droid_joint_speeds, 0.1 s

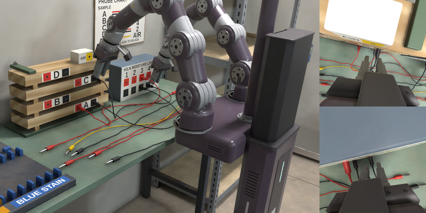R joints 9 37 3 102 8 17 -14, 555 -258 73, 36 -1 -93, -4 -100 0, 24. L joints -8 22 5 97 -8 35 17, 546 136 191, 37 3 -93, 6 -100 0, 24. Torso joints 602. Base. Camera -514 1204 651, 53 -76 -37, -80 -60 7

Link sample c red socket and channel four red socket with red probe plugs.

[-0.04, -0.10, 0.00, 0.07, -0.52, 0.18, 1.14, 0.75, 0.23, -0.33, 0.11, 0.35, -0.43, -0.09, 0.83, 0.75, 0.000, 0.000, 0.000, 0.00]
